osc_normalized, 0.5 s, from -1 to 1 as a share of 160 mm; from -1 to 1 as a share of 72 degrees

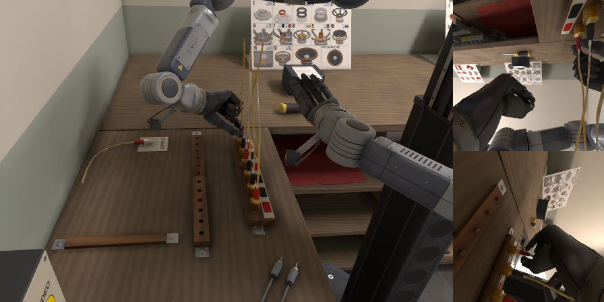R 311 -178 66, -74 26 -62, -33 -94 0, 6, tips 15 32 124, 16 61 125, 7 43 74, -10 40 66, -22 40 59. L 197 -150 196, 34 -82 46, 48 57 66, 0, tips 15 -41 123, 22 -51 126, 4 -50 125, -12 -51 122, -27 -53 109. Base. Camera 466 542 493, -14 -82 -56, -99 15 3

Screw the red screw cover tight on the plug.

[-0.013, -0.014, -0.012, -0.002, 0.002, -0.467, 1.00, 0.001, 0.014, 0.000, 0.006, -0.025, 0.001, 0.000, 0.000, 0.000, 0.000, 0.000, 0.000, 0.000, 0.000, 0.000, 0.000, 0.000, 0.000, 0.000, 0.000, 0.000, 1.00, 0.000, 0.000, 0.000, 0.000, 0.000, 0.000, 0.000, 0.000, 0.000, 0.000, 0.000, 0.000, 0.000, 0.000, 0.000, 0.000, 0.000, 0.000]
